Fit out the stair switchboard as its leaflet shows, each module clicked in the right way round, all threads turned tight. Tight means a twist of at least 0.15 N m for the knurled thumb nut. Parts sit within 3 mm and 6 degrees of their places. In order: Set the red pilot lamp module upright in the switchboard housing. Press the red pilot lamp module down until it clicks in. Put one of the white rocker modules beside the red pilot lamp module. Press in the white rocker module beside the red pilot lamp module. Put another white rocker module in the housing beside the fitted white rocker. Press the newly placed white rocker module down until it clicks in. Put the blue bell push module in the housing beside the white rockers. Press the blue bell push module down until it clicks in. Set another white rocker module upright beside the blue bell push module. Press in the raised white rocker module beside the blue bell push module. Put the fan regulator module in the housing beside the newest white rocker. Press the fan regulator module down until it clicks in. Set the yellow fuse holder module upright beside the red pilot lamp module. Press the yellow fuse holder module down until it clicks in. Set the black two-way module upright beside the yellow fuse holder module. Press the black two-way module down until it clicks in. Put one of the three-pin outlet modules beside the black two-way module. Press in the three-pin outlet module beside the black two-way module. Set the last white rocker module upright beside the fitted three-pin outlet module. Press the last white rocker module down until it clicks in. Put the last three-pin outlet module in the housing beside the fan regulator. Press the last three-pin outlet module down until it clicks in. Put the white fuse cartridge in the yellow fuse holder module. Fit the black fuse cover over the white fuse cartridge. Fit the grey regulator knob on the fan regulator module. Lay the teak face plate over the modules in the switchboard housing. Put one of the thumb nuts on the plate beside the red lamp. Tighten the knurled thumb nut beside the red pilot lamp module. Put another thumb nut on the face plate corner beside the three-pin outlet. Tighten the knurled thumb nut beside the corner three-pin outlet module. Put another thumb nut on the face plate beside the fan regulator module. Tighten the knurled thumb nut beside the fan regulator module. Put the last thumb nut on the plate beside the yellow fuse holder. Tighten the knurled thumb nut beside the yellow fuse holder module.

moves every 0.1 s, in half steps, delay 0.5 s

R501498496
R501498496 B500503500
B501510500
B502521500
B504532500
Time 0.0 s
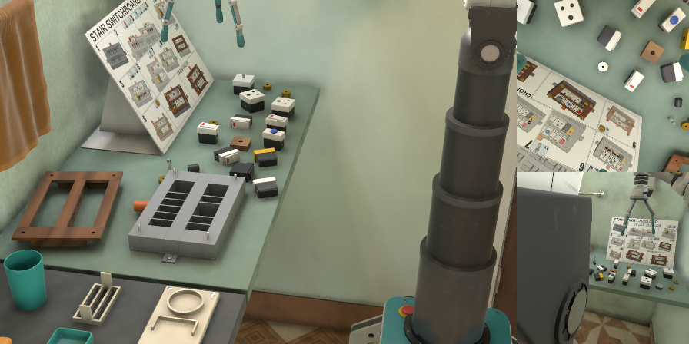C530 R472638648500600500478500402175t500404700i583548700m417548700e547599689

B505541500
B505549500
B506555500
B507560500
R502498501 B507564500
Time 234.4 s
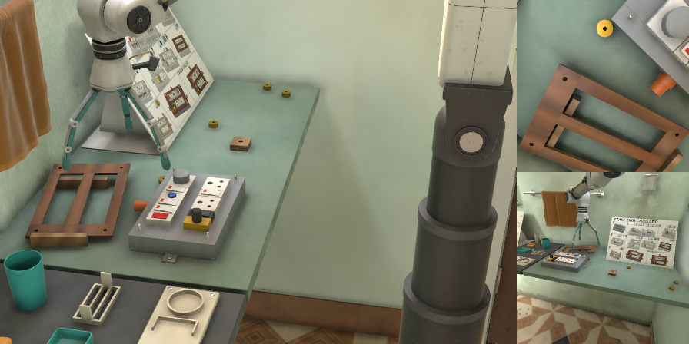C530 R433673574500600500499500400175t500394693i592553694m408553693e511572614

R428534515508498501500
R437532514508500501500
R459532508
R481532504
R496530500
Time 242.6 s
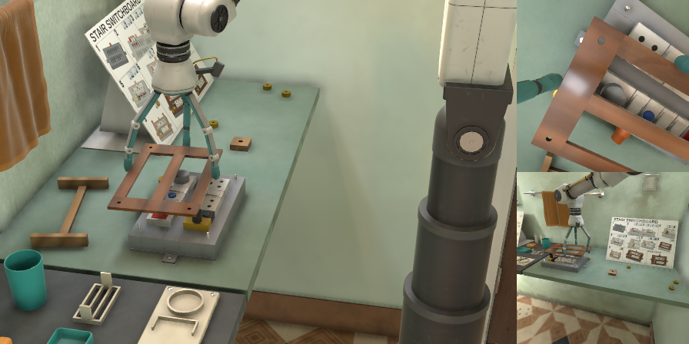C530 R464674569499600499482499402150t500445700i579545701m416548698e527572629

Ri481495504
hold
hold
hold
R501498498
hold
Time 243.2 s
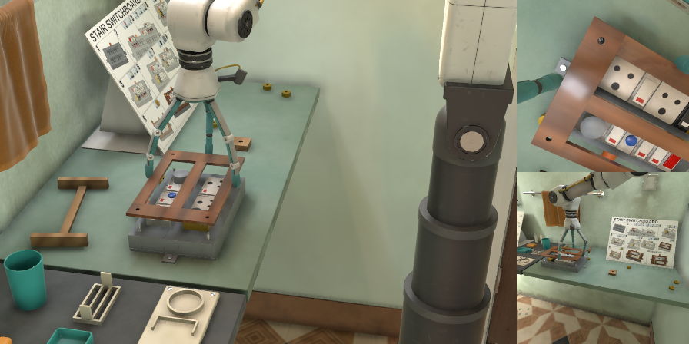C530 R472676567500600499478499402149t500445700i579545700m415548698e531574631

Rt500504500
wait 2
R501504498
R503512499
R503524499
R503530499499500502500
R501524496
hold
Ri480496504
R501498498
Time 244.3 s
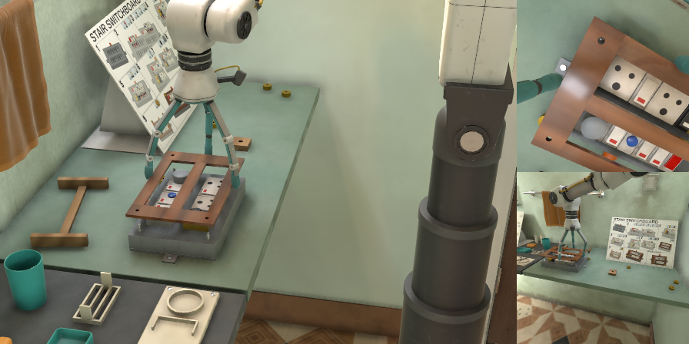C530 R472677567500600499478499402150t500445700i579545700m415548698e531574631

hold
Ri481496504m519495505
hold
R503498499501502498500
R503500499i481495504
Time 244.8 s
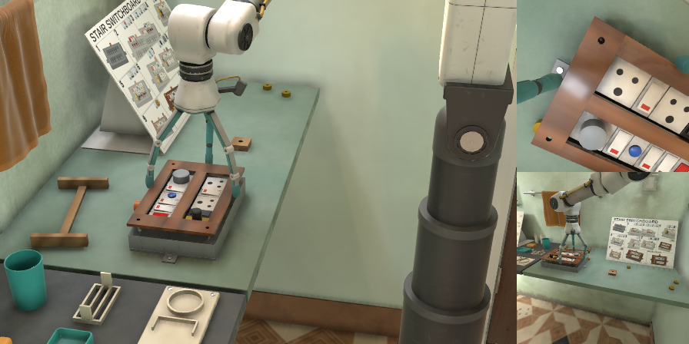C530 R472681567500600499478499402150t500445700i579545700m415548698e531576630

R503506499
R503506499
R503504499
Ri480495505
Rm520495506
Ri481496504m519495505
Ri480495504
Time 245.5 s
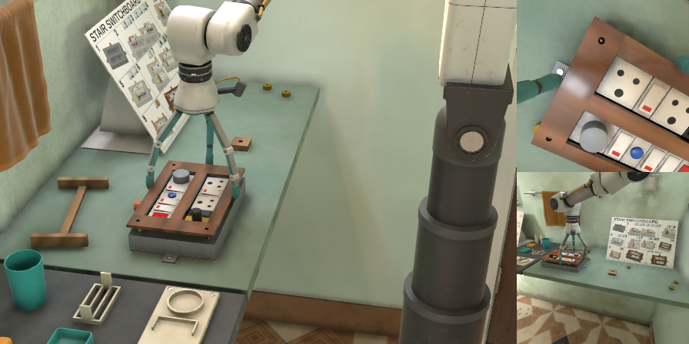C530 R472682567501600499477499403150t500445700i579546700m415549698e530577630

Rm520494505
Ri481496504
R501500496m519495505
R501506496
R501512496
R501516496500498500500
R501512496
R503506499t500503500
hold
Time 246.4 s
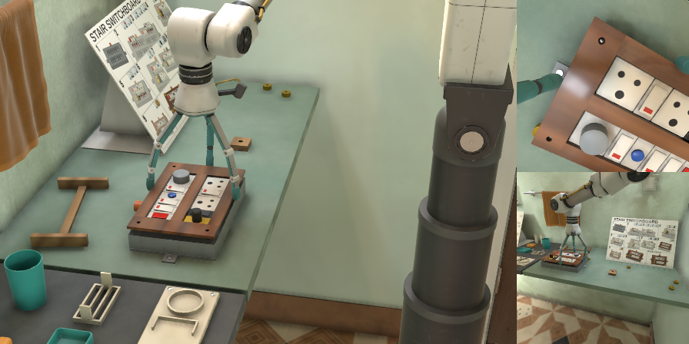C530 R472683567501600499477499403150t500445700i579546700m416549698e531577630

hold
R501500498t500502500i491498502m510497503
Rt500499500i500499500m501500500
Ri501500500m499500500
Rt500498500i501501500m499501500
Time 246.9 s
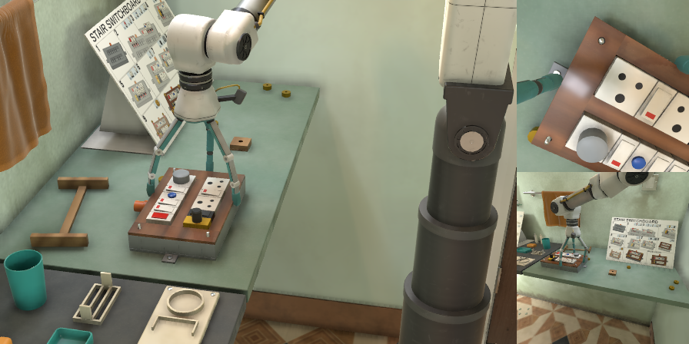C530 R472686567501600499478499402150t500445700i579546700m415549698e530579629

Rt500498500i501501500m498501500
Rt500497500i501502500m498501499
Rt500487500i507504496m495503496
Rt500477500i512507492m491505493
Rt500469500i515509489m488507490
Rt500471497i516510487m486508489
Rt500477494i514508490m488507491
hold
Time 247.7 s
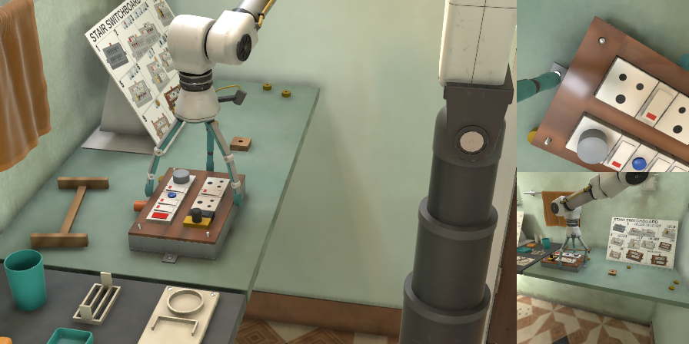C530 R472686567501600499478499402158t500441700i583548699m412550697e530579629

Rt500494497i502501498m498501498
Ri498499501m502499501
Ri496498502m503499501
Ri497498502m503499502
Ri496498502m504498502
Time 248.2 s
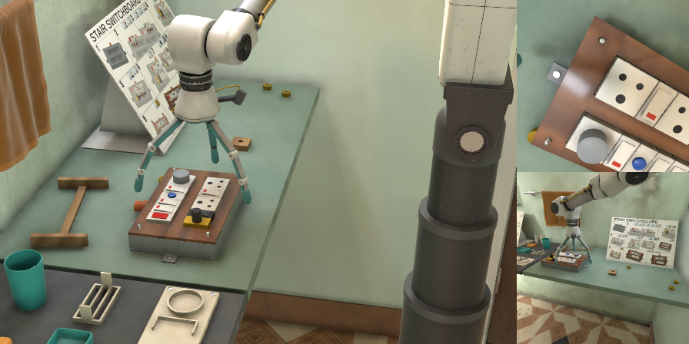C530 R472686567501600499478499402175t500400697i603560685m396560684e530579629

Ri496498503m504497503
Ri496498503m504497503
Ri496498504m504498504
Ri496498504m504498504
Ri496498504m504498504
Ri496497503m504498503
Ri496497503m504498503
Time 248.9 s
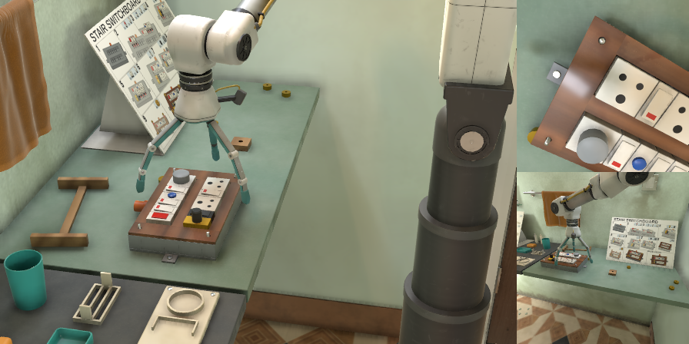C530 R472686567501600499478499402175t500394694i600558686m400558686e530579629

Rm504498503
Ri498499502
Rm501499501
hold
hold
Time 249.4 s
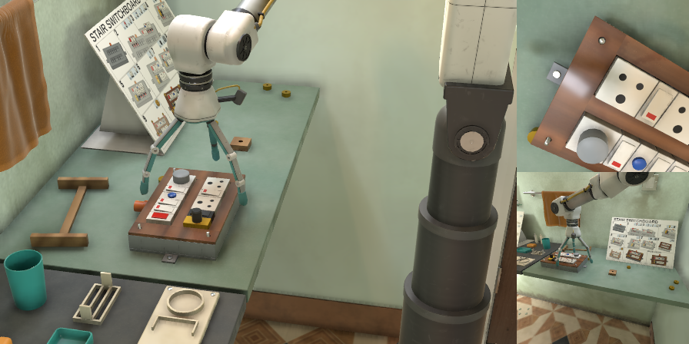C530 R472686567501600499478499402175t500394694i595555692m405555691e530579629

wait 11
R501500496
hold
hold
hold
hold
hold
hold
hold
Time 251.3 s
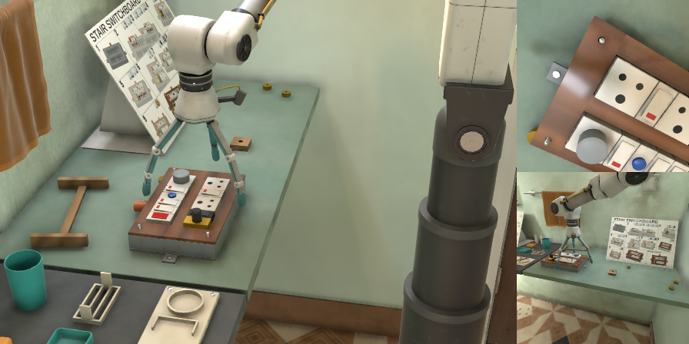C530 R472686567501600499478499402175t500394694i592553694m408553694e530579629

hold
R503498499
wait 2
R501488498
R501472498
R500452504500498500500
R502434516500492500500
R503438548500478500500t500505504i494497504m505497504
R502458595500458500500t500511505i489494505m510494505e549450546
R504482634500442500500t500513505i489493505m511494505e562454550
R505494656500434500500t500512502i490494502m510494502e569460548
R505498660500430500500t500510501i491495501m509495501e571462544
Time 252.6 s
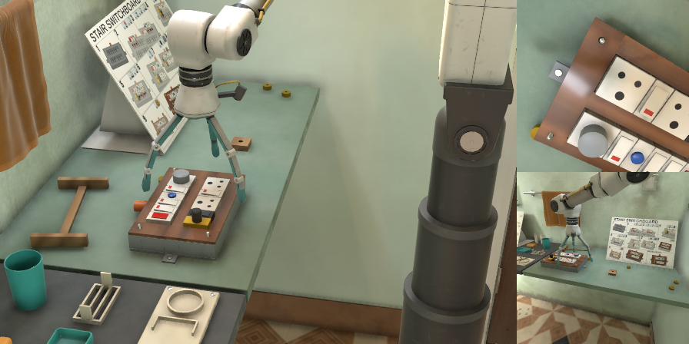C530 R472683567501600499478499402175t500394694i592553694m408553694e531577630

R504500662502430501500t500511500i490494500m511494500
R502498662502430501500t500511500i490495500m510494500
R503498660502430501500t500511500i491495500m510494500
R505498660502428501500t500511500i491495500m510494500
R505498660502428501500t500511500i491494500m510494500
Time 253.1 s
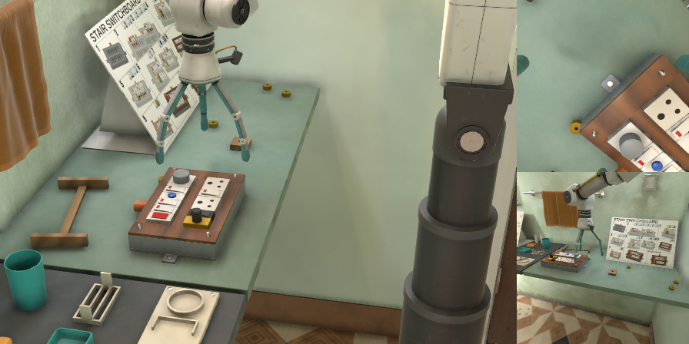C530 R472675588501600499509499400170t500409700i579545700m420546699e541568639

R504498647501434503500t500511500i491494500m510494500e522488509
R502498623501444503500t500511500i491495500m510494500
R503496587502460501500t500511500i490495500m510494500
Rt500511500i490495500m510494500
R503496514t500511500i490494500m510494500
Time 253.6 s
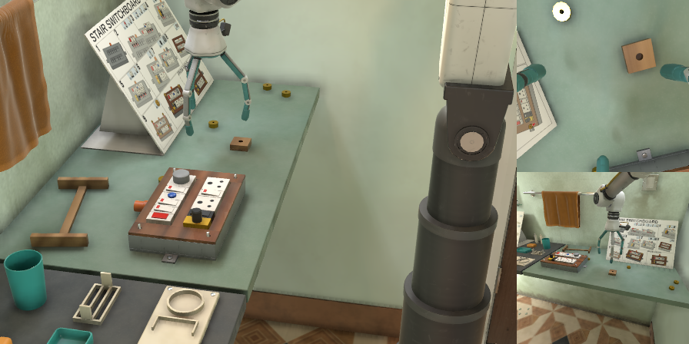C530 R473675623501600499558499418133t500427700i563537700m437536700e553563645

Rt500511500i490494500m510494500
Rt500512500i490494500m510494500
Rt500512500i490494500m511494500
Rt500512500i489494500m511494500
Rt500513500i489494500m511494500
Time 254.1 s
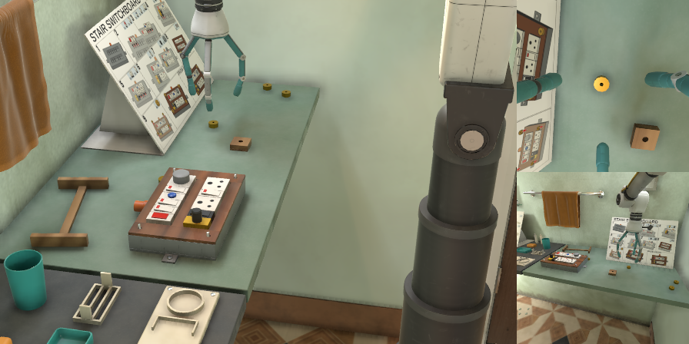C530 R473676648500600499584499445096t500446700i548528700m453527700e556561646

Rt500512500i489494500m511494500
Rt500506500i495497500m505497500
Rt500504500i495497500m504498500
Rt500504499i496497499m504498499
Rt500510497i489493497m511494497
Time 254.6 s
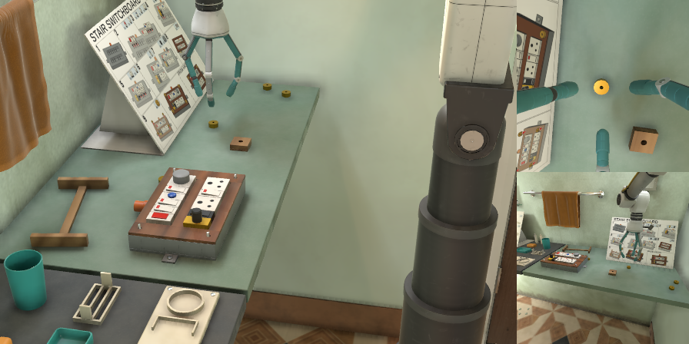C530 R473676649500600499584499446063t500463700i534520700m468518700e556561646

Rt500499500i499499500m500499500
Rt500496501m497502501
hold
Rt500499500
hold
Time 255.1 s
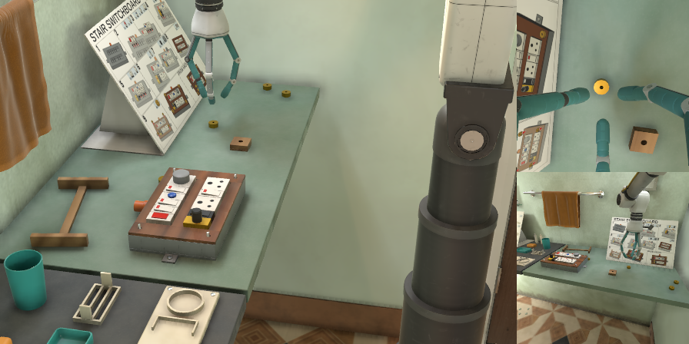C530 R473676649500600499584499446033t500478700i521512700m480511699e556561646

hold
R501514498
R501530498
R501542498
R501544498
R500544496
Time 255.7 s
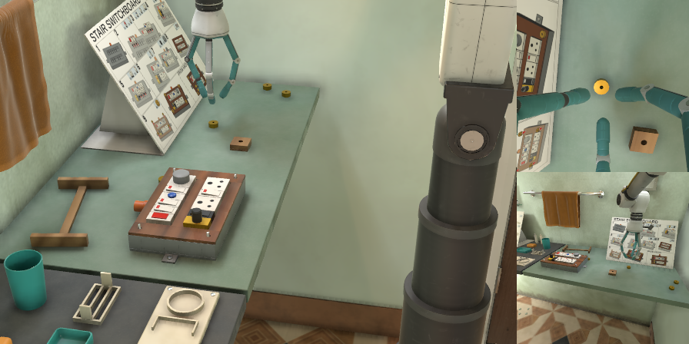C530 R473676649500600499584499446032t500477699i520511700m481511699e556561646

R500546496
R501544496
R501542496
R501528498
R501514498501500503500
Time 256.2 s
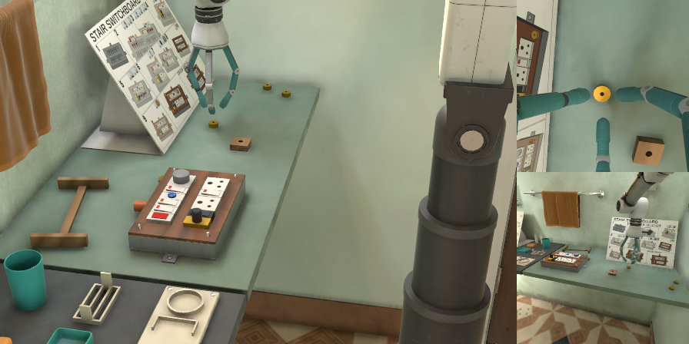C530 R473682649501600499584499446032t500477699i520511700m481511699e554564645

hold
Rt500502500i497499500m502499500
R503496497t500505500i495498500m504497500
hold
Rt500505500i496498500m504497500
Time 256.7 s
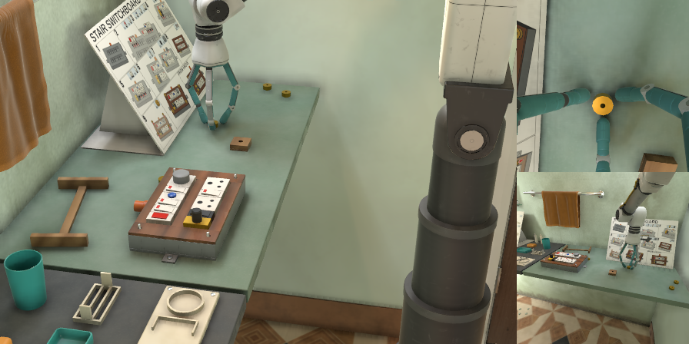C530 R473692649501600499584499446032t500477699i520511700m481511699e551569643

Rt500503499i496497499m503498499
Rt500507497i489493496m510494496
Rt500513495i482489492m518490492
Rt500516494i478488490m521488491
hold
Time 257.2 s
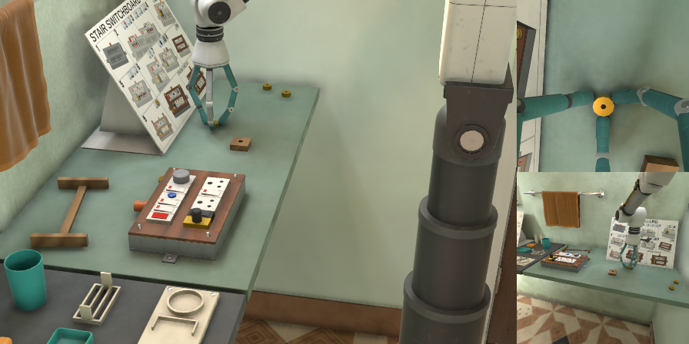C530 R473692649500600500584500446023t500482699i515509700m485509699e551569643

Ri479489491
hold
hold
hold
hold
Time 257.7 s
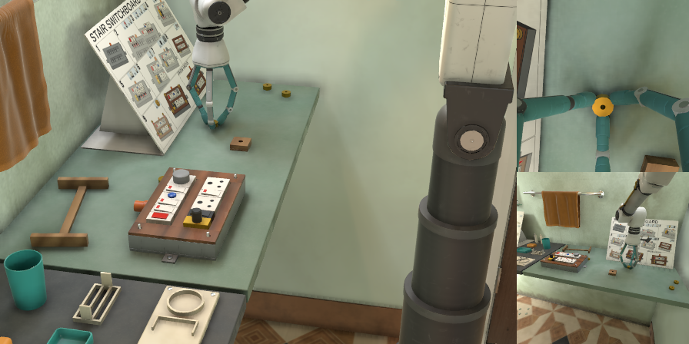C530 R473692649500600500584500446017t500485698i513507699m487507698e551569643

R503496497
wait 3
R501462496e504482506
R502426494e514464514
R499394485500496500500
R498390467501490498500
R488416425501476498500
R477452382501462498500
R469480351500454500500e453500484
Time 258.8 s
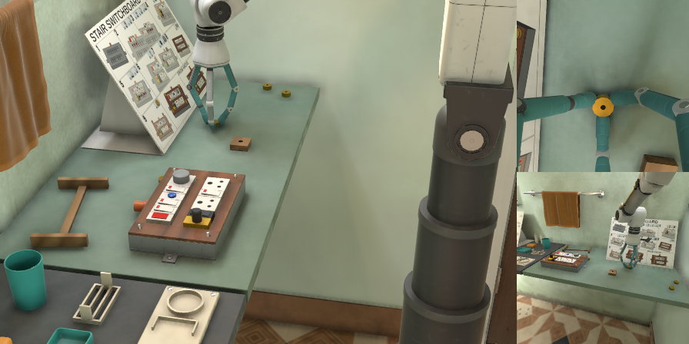C530 R473691649500600500584500446017t500485698i513508699m487507698e551568643

R467492340500450500500
R468496338500448500500
R470496339498448499500
R470498339498448499500
R468498338498448499500e418510451
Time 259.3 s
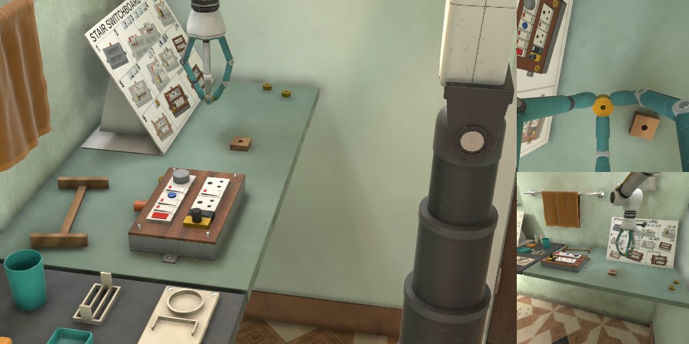C530 R471673638500600500590500456017t500486698i513508699m487507698e554561646

R468498338500448500500e413510443
R470496339500450500500e411510436
R470498339499450502500e413514430
R470498339499448502500e412514421
R468498338499448502500
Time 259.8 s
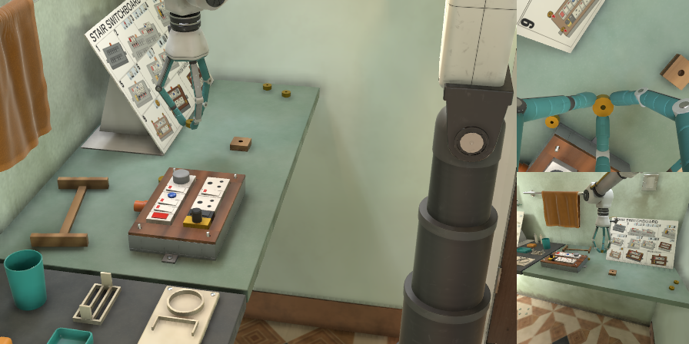C530 R463672604500600500600500493017t500486698i513508699m487507698e540563639

R468496338500448500500t500514496i478489491m520487492
R470496339500450500500
R472498344499450502500
R476510367499458502500e442514405
R481518399499468502500
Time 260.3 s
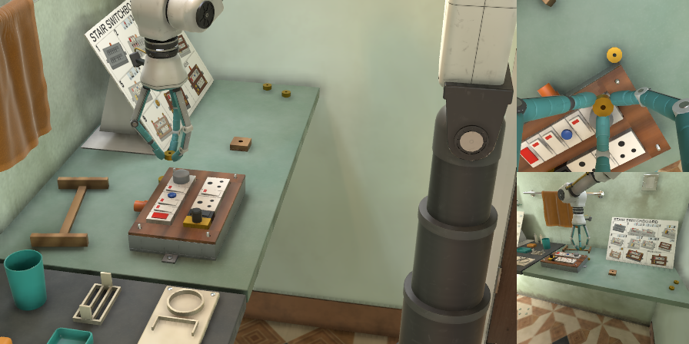C530 R456672569500600500595500531017t500486698i513508699m487507698e520565625

R491516441500482500500
R497508473i480488491m522489491
hold
hold
hold
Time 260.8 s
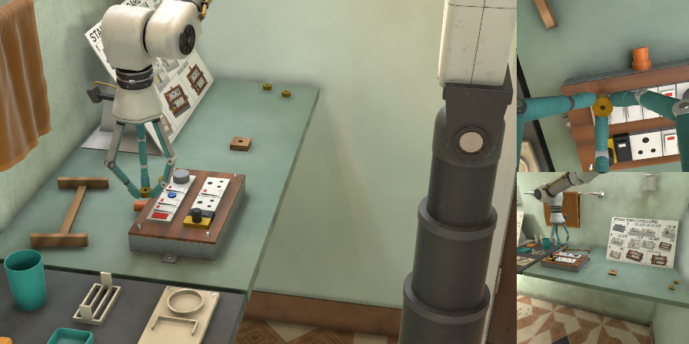C530 R449673536500600500577500564017t500485698i512508699m486506699e503568603

hold
R501512498
R499526497
R499530497500498500500
R499524497
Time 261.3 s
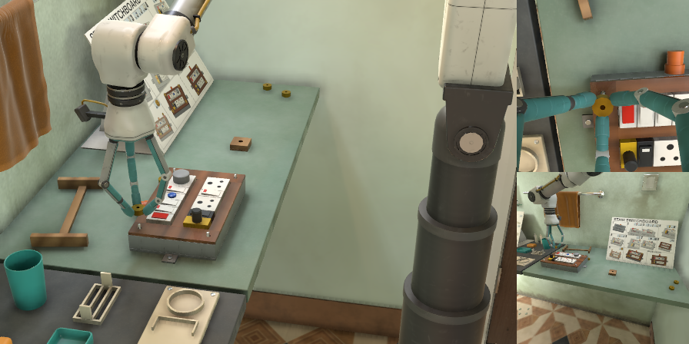C530 R447675529500600500571500570017t500485698i512508699m486507699e500569597

R501518498
R503514499
hold
R501502498
hold
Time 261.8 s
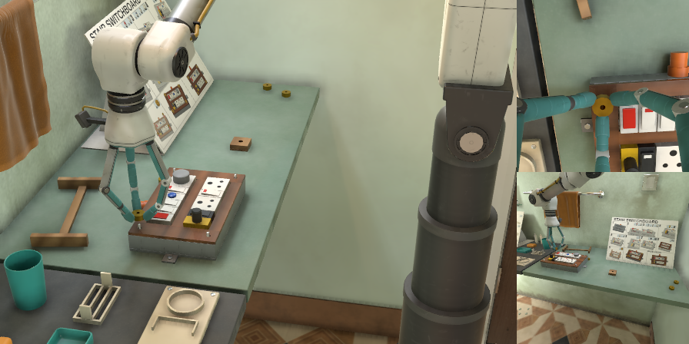C530 R447678529500600500571500570017t500485698i512508699m486507699e500572596

hold
hold
hold
R501500498
hold
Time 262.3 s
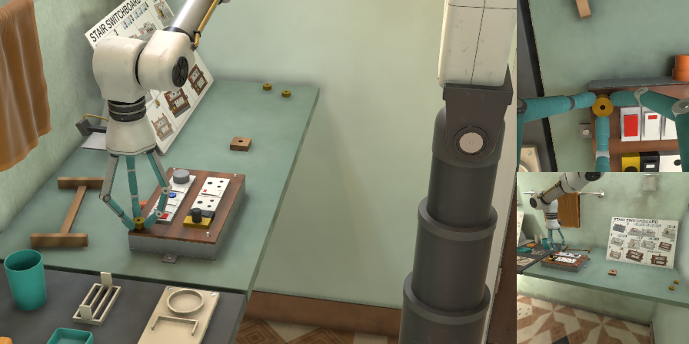C530 R447682529500600500571500570017t500485698i512508699m487507698e500573595

hold
R501500498500548500500
R501500498500596500500t500513496i480488491m520488491
R501498498500630500500e509522504
R501498498500640500500
R499498497500642500500
R499500497499644502500t500512496i480490492m519488492
R501498498499642502500e511526504
R501498498500642500500
R499498497500642500500
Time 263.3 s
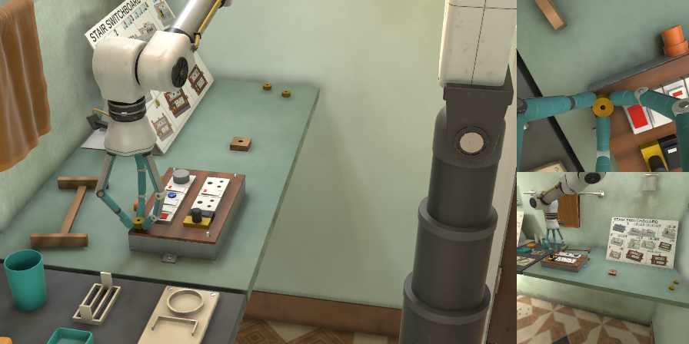C530 R447682529500600500590500543017t500486698i513507699m487508698e501576595

R499500497500644500500i479490491m517487492
R501498498500644500500
R501498498500644500500e516534498
R501498498500644500500
R501498498500642500500i478491492
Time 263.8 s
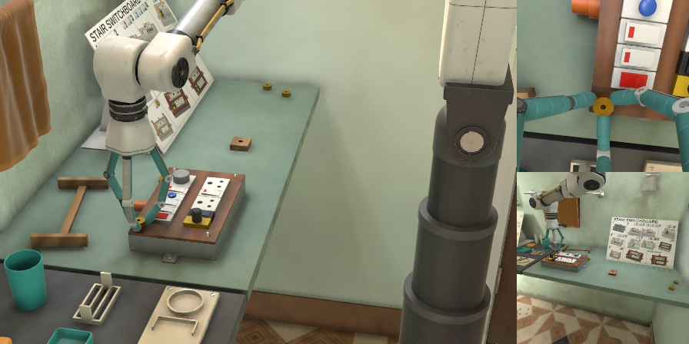C530 R447682529500600500576500434017t500485698i513507699m487508698e504582596

R501498498499642502500e517536496
R501498498499642502500
R501498498500644500500
R501498498500644500500e518538487
R499498497500644500500
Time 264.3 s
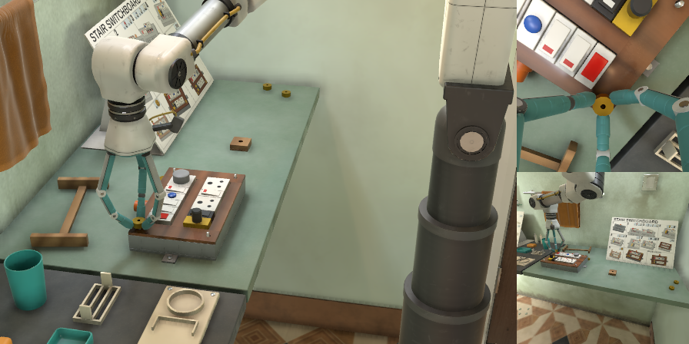C530 R447682529500600500478500402017t500485698i514507699m488507698e507589595

R501498498500642500500
R501498498500642500500e522540483
R501498498500642500500t500514496i480493492m517489493
R501498498502644501500
R501498498502644501500e523542474
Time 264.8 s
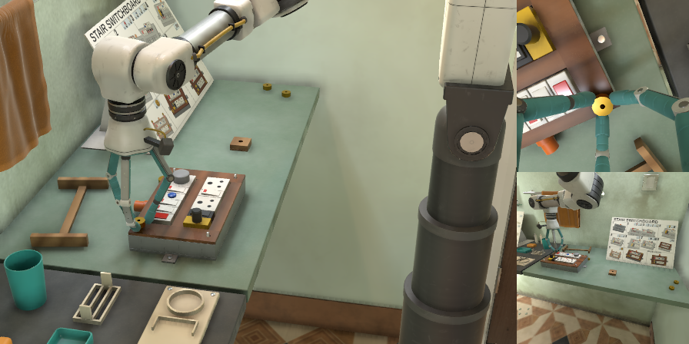C530 R447682529500600500404500472017t500485698i513507699m487507698e511598594

R501498498501644503500
R501498498501634503500t500510497i486493495m514492495
R501496498500596500500t500503499i496497498m505497498
R501494498500542500500t500499500i501500500m500501500
R501492498500470500500t500498500i501500500e491484514
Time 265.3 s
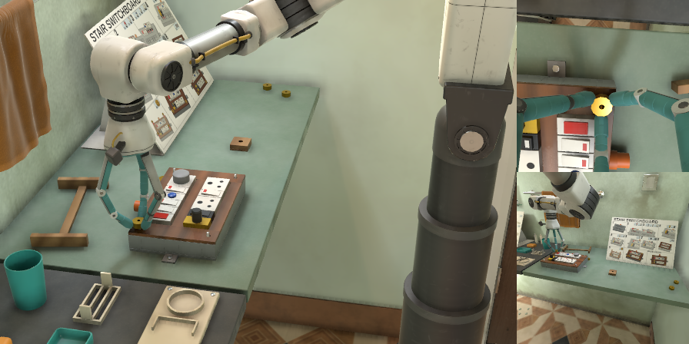C530 R447682529500600499429501570017t500484699i512507698m486506698e516607589

R501490498502412501500t500498500i501501500m499500500e479466528
R501490498502378501500t500498500i502501500m499500500e474454535
R503494497500364500500t500498500m499501499e475454533
R503496497500362500500t500499500
R503498499501360498500i502501500
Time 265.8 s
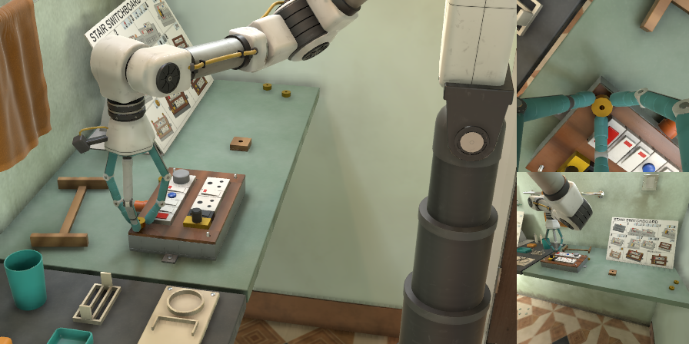C530 R447682529500600500503500600019t500484699i512508699m484507699e520614584

R503498497501360498500t500499500i503501500m499502500
R501498498501360498500m499502501e477452521
R501498498500360500500t500499501i502500501
R501496498500360500500m500501501
R503498497500360500500
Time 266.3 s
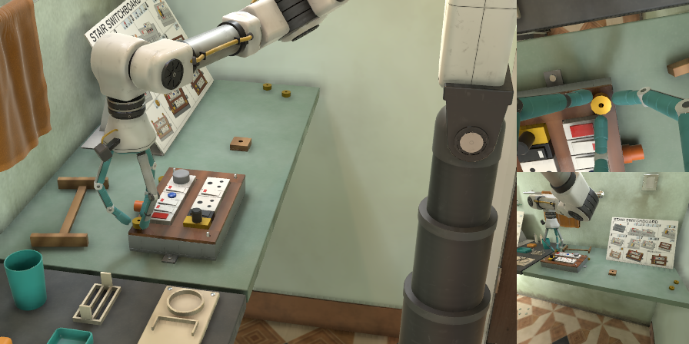C530 R447681529500600500430500571025t500480699i515510699m483508698e515606590

R503498497501360498500
R501498498501360498500
R500496500501360498500e480458507
R501498498500360500500
R503496499500360500500
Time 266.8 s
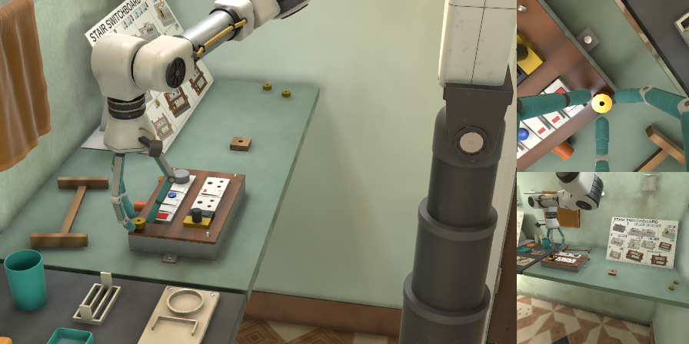C530 R447681529499600500403500474029t500479700i518511700m481510699e510597594

R503498499500360500500
R501498498500360500500e486464503
R501498498502360501500
R501496498502360501500
R503498497500360500500
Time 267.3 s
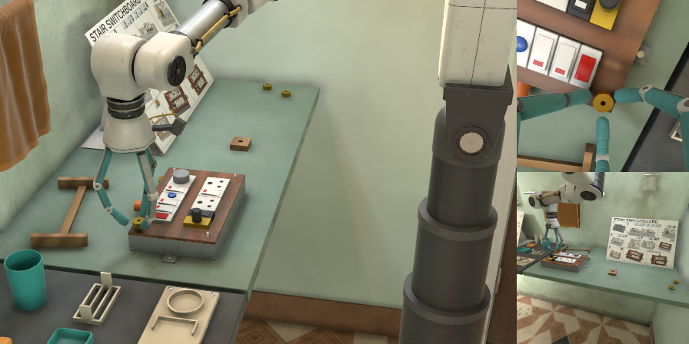C530 R447681529500600500474500403029t500479700i518511700m482510699e507589596

R501498496501360498500
R501500496504360495500e480468484
R500500496507360492500
R500500494509360488500
R498502493508368486500t500503500i497498500m503499500
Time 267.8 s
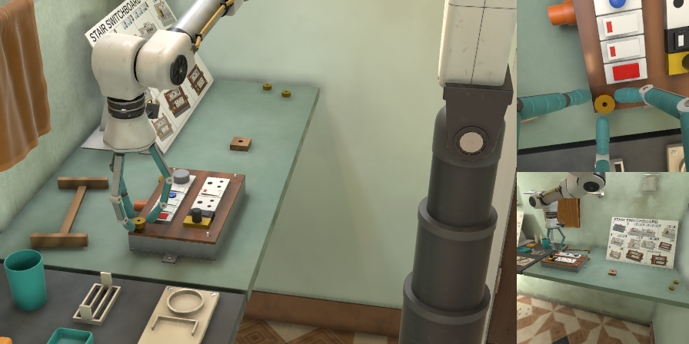C530 R447681529500600500571500429029t500479700i518511700m482510699e504582596

R500502496504406489500t500506500i495497500m504498500
R501504498i495497500m504498500
Rt500501500i499499500m501500500
Rt500504498i494497497m506497497
Rt500510496i487493495m514492495
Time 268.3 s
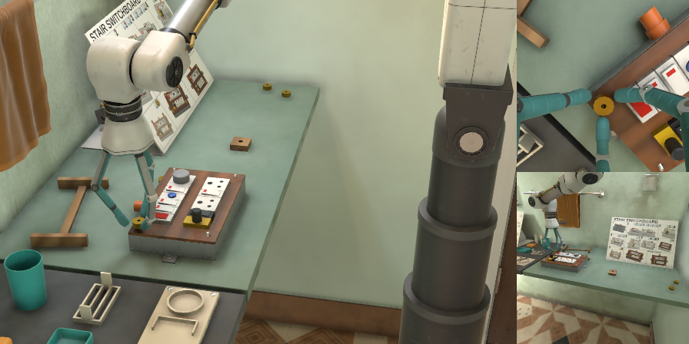C530 R447681529503600504597496525029t500479700i518511700m482510699e499576592

Rt500516494i480489491m521488491
Ri480489492
Rt500509497i487493495m514492495
hold
R503498497
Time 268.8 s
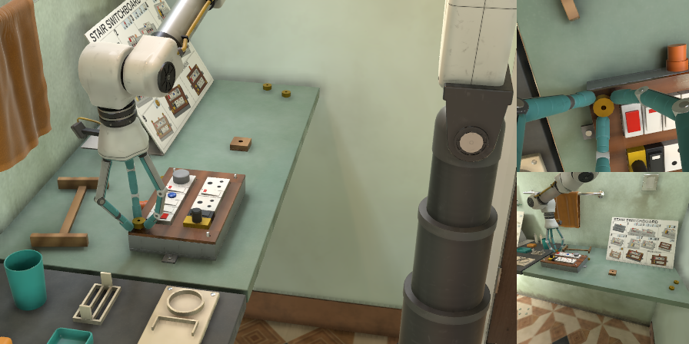C530 R447682529506600507578491562020t500484699i514508700m485509699e498574589

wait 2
R503498499503546503500
R503498499506592507500e503508499
R503498499507626509500i486495495m513491495
R503498499509636510500t500510497i484496495m514490495
R503498499508638512500t500511497i482495494m516488494
R503498497508640512500t500513496i479494493m518487493e507522503
R501498496508640512500t500514495i479494492m519488492
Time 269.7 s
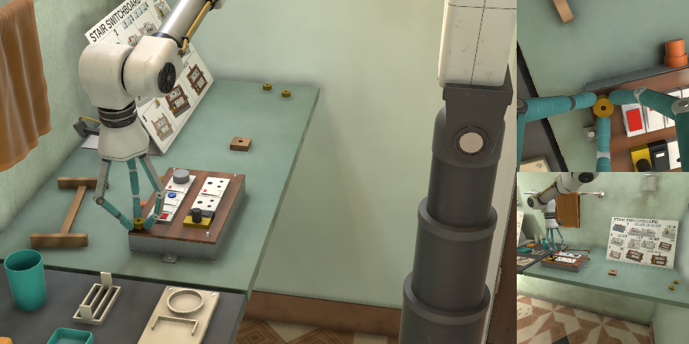C530 R447682529505600507582491557018t500486698i513506699m486509699e498575589

R501498496506640511500i478494492
R501498496506640511500
R501496496506640511500e509524499
R501496496509640510500
R500496496509640510500
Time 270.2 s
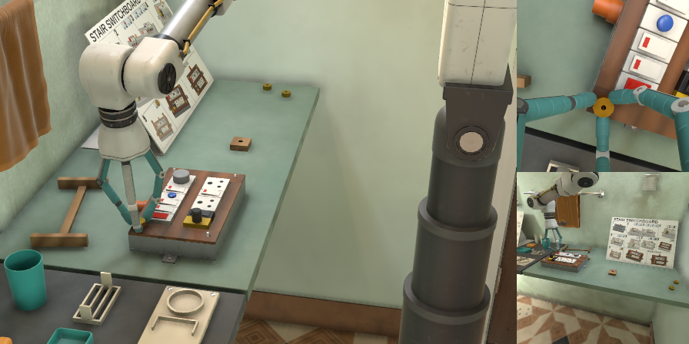C530 R447682529505600508589499454017t500486699i513506699m486508699e499579589

R500498496508640512500
R499498497508640512500e511526498
R499496497508638512500
R499496497508638512500i478495492
R499498497508640512500
